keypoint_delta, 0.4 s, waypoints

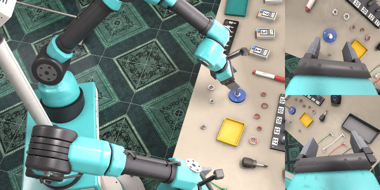R 65 1314 545, 64 68 36, 46 4 -89, 94. L 177 1419 1018, 49 87 0, 6 -3 -100, 65. Camera 1546, -10 82 56, 99 12 0

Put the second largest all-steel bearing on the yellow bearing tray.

R500500500 L518513493492505508497500499
